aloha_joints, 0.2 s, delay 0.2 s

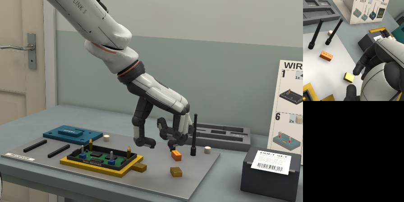R joints 9 1 121 -59 55 71, 534 -182 71, -2 0 -100, 38 -93 -1, 13, tips 24 42 155, 24 91 157, 9 62 105, -14 57 93, -30 55 84. Torso joints 371. Base. Camera -298 -369 396, 94 25 -24, 26 -96 4
[0.164, 0.010, 2.113, -1.030, 0.963, 1.243, 0.10, 0.024, 0.042, 0.155, 0.024, 0.091, 0.157, 0.009, 0.062, 0.105, -0.014, 0.057, 0.093, -0.030, 0.055, 0.084, 0.371, 0.000, 0.000, 0.000]

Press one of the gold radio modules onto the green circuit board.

[0.253, 0.033, 2.145, -1.016, 0.784, 1.206, 0.10, 0.024, 0.041, 0.154, 0.025, 0.087, 0.156, 0.009, 0.062, 0.103, -0.014, 0.057, 0.092, -0.030, 0.056, 0.083, 0.371, 0.000, 0.000, 0.000]
